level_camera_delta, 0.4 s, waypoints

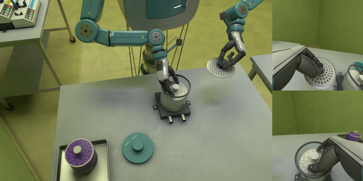R 146 670 520, 55 80 -23, -38 0 -92, 37, tips 15 11 124, 15 81 125, 6 45 68. L 343 596 580, -57 71 -42, -58 1 81, 5, tips 16 -32 124, 16 -59 126, 7 -45 63. Base. Camera 810, -2 80 60, 100 3 0

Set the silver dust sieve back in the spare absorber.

R496457494500500500504t500498500i500503500m500499506 L477499493500499500495t505466485i507534482m500500501 B500499500
